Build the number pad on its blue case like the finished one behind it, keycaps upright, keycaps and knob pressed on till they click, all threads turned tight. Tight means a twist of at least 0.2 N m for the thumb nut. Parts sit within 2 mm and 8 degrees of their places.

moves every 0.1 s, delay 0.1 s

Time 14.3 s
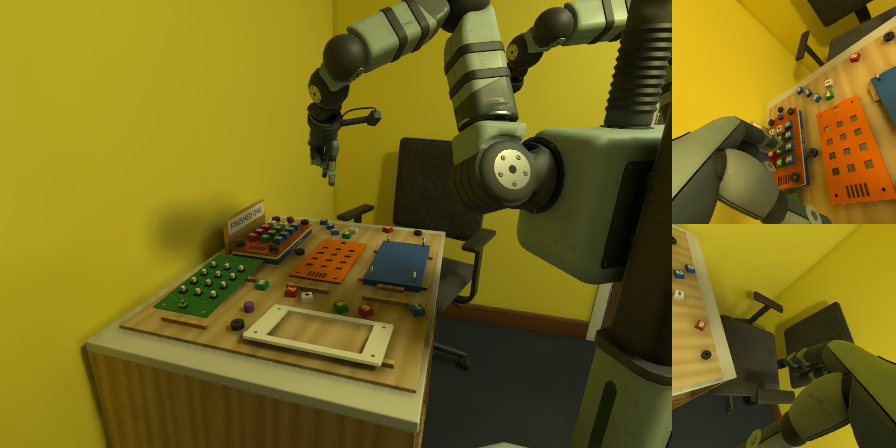C520 R592527491501600501478500598080t513490603i518589604m503590605r489590602e658467453 L495546446500600498519498402050t513505604i513421607m506463562r492466556e552467428

R549532520 L499536459498511500500i500498498
R550532520500502500500 L498537458497513500500t500499500
R550532520500503500500e542521518 L498538458497514500500
R550532521500503500500e541524517 L499537458498514501500t500496500i499500500
R550532521501502500500e541526513 L499537458497514501500t500499500
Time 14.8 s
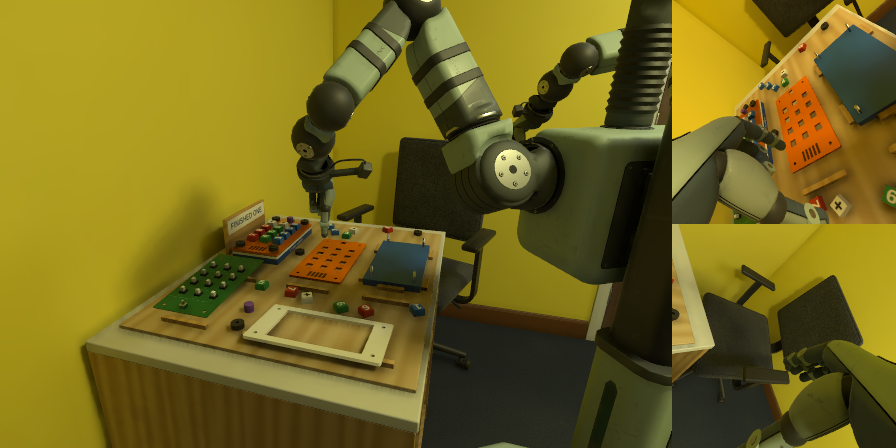C520 R618545503500600500482500598080t513490603i518589604m503590605r489590602e680475463 L495566424500600495496495400046t513501605i513420605m506463562r492466556e530471421

R550532521501502500500 L499537458497513501500i500501500
R550532520500503500500 L499536459498512501500
R549532519 L500535460498511501500
R543528517500502500500 L500531465498509500500t500501500
R536523515 L500525471498506500500
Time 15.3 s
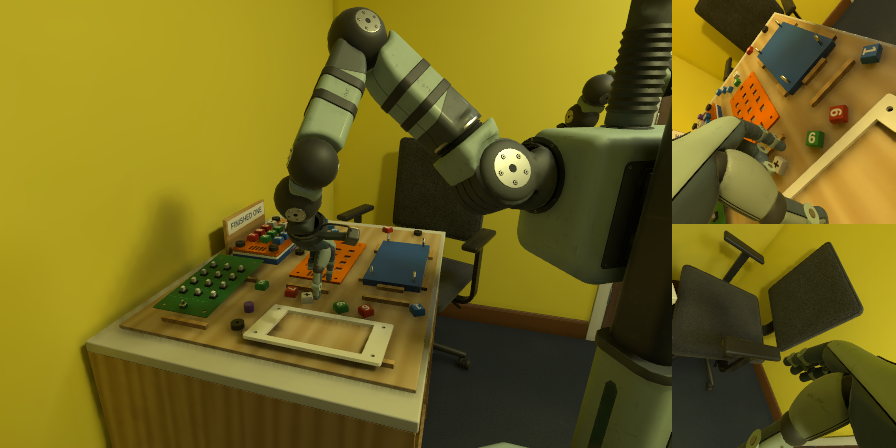C520 R644563514500600500486500599080t513490603i518589604m503590605r489590602e703490467 L494586402498600492474491404045t513500605i513421605m506463562r492466556e508483410

R521513509 L500514483
R508504502 L500504494
L500500499
hold
hold
hold
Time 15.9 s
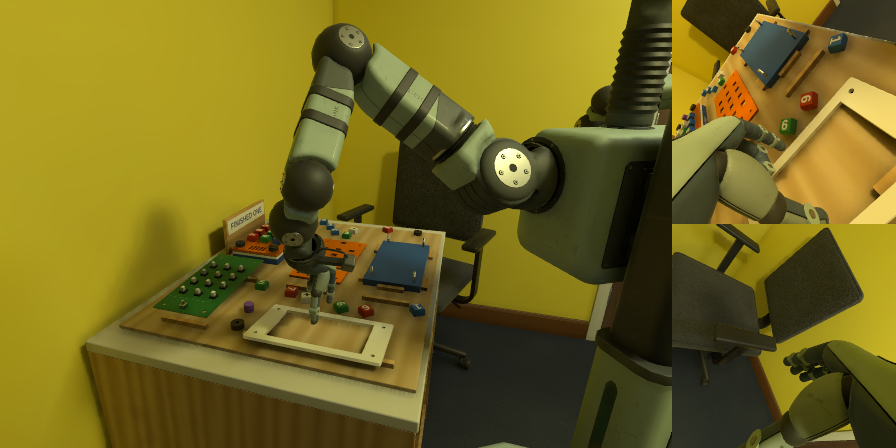C520 R651567517500600500487500599080t513490603i518589604m503590605r489590602e711498466 L494591396497599490471490405046t513501604i513421605m506463562r492466556e502489406

hold
R501498499 L501498499
hold
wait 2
L499508499
L498516499501501501500
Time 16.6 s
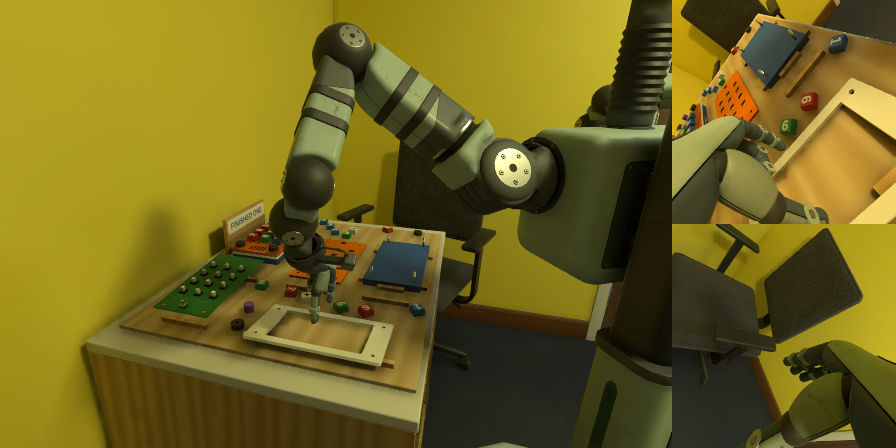C520 R651567517500600500487500599080t513490603i518589604m503590605r489590602e711498466 L494591396497599490471490405046t513501604i513421605m506463562r492466556e502489406

L498518498
L499516499
L500514500
L501511499
R501500499 L501506499
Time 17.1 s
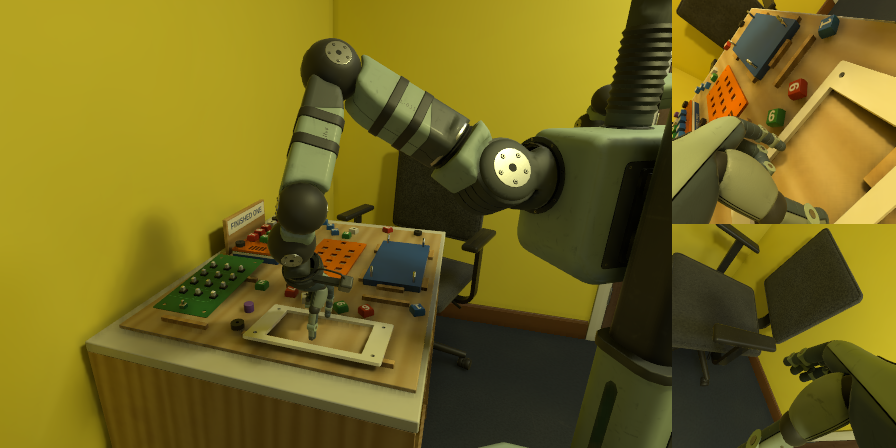C520 R651567517500600500487500599080t513490603i518589604m503590605r489590602e711498466 L493600396497600491470490405046t513501604i513421605m506463562r492466556e498495403

hold
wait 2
Lt500503500i500496500
Lt500507500i500493500
Lt500509499i500491499
Lt500508499
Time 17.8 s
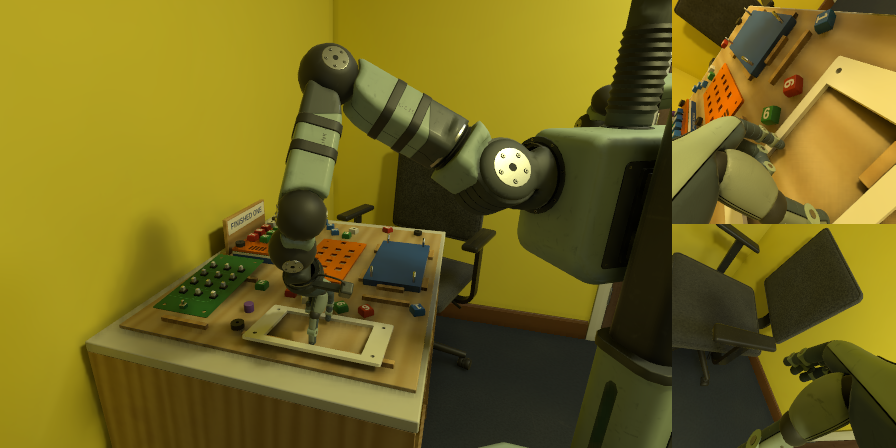C520 R651567517500600500487500599080t513490603i518589604m503590605r489590602e711498466 L493601396496600491470490405051t513503605i513417605m506463562r492466556e497496403

Lt500508498i500494498
Lt500509497i500493497
Lt500510497i500491497
Lt500511496i500490496
Li500489496
Lt500512495i500487495
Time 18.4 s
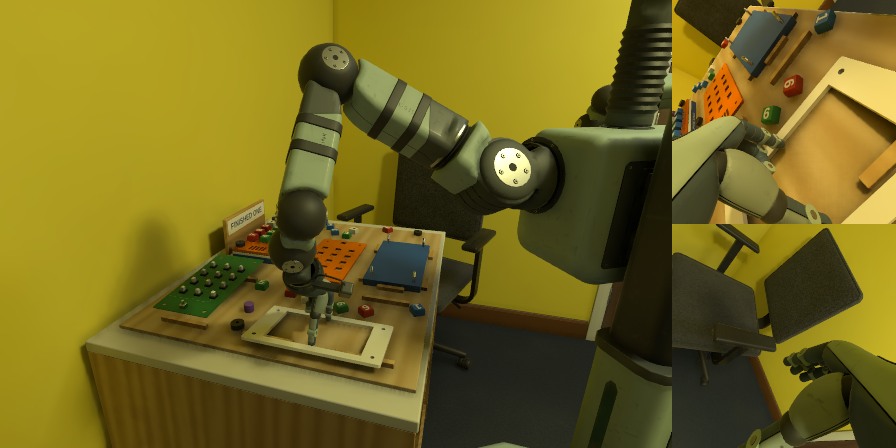C520 R651567517500600500487500599080t513490603i518589604m503590605r489590602e711498466 L493601396497600491470490405052t513505604i513417606m506463562r492466556e497496402

Lt500513495i500486495
Lt500514495i500485494
Lt498513495
Li500483493
Lt501514495
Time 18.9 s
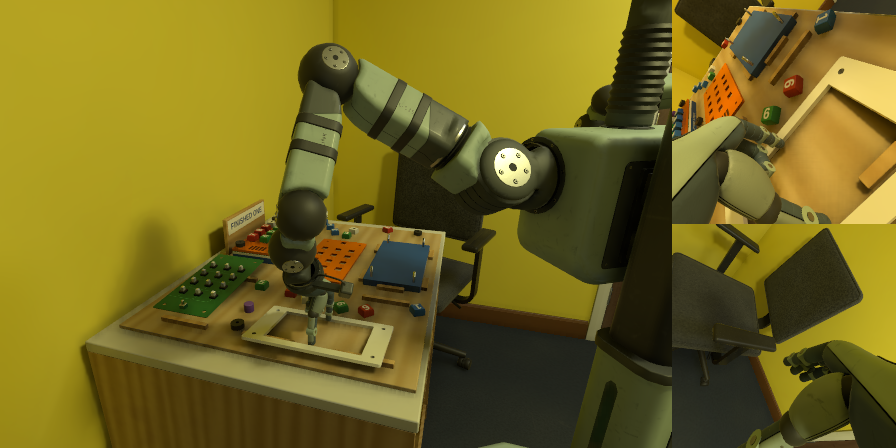C520 R651567517500600500487500599080t513490603i518589604m503590605r489590602e711498466 L493601396497600491470490405053t513505604i513417605m506463562r492466556e497496402

Lt498514495i499482492
Lt502515495i499481492
Lt498515494i499481491
Lt502516494i500481491
Lt498516494i500480491
